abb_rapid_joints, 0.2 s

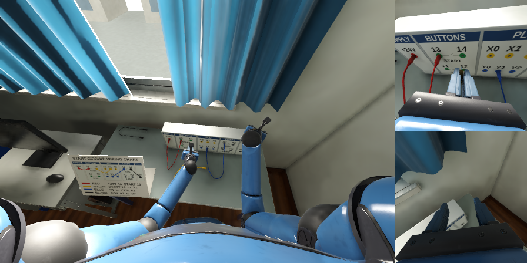R joints 5 2 122 -29 -77 -151, 553 -358 345, 63 -52 -58, -64 -77 0, 60. L joints -32 2 84 137 42 36, 578 23 144, 84 1 -54, -16 -95 -26, 10. Torso joints 801. Base. Camera 105 -4 940, 61 -3 -79, -5 -100 0
T_ROB_R: MoveAbsJ [4.5,2.2,122.4,-28.8,-77.1,-150.9], vmax, fine, tool0;
T_ROB_R: g_MoveTo 59.8;
T_ROB_L: MoveAbsJ [-32.1,2.4,83.6,137.3,42.1,35.5], vmax, fine, tool0;
T_ROB_L: g_MoveTo 10.5;
Set_torso [801.0];
Set_base [0.0,0.0,0.0];

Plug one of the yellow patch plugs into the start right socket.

T_ROB_R: MoveAbsJ [4.5,2.2,122.5,-28.8,-77.1,-150.9], vmax, fine, tool0;
T_ROB_L: MoveAbsJ [-31.5,4.1,82.5,138.6,42.6,34.1], vmax, fine, tool0;
T_ROB_L: g_MoveTo 0.0;
Set_base [0.1,-0.1,0.0];
